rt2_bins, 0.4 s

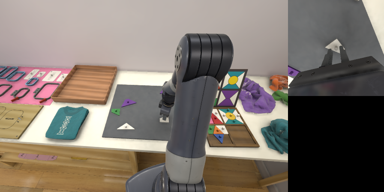R 409 -115 45, 0 0 -100, -76 65 0, 25. Base. Camera 17 131 690, 66 -19 -73, -28 -96 0

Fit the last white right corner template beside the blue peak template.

0 128 128 116 128 128 128 197 128 128 128
